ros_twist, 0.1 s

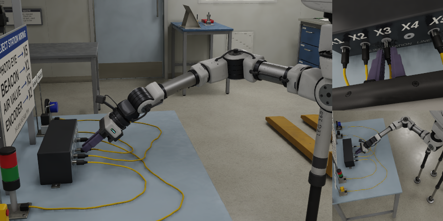R 874 -372 61, 75 -18 -63, -24 -97 -1, 12. Base. Camera 1118 792 549, -39 -87 -30, -91 41 0

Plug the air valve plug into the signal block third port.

twist: {linear: {x: 0.021, y: -0.006, z: 0.001}, angular: {x: 0.00, y: 0.00, z: 0.00}}
gripper: {position: 0.000}
cmd_vel: {linear: {x: -0.003, y: 0.001}, angular: {z: 0.00}}
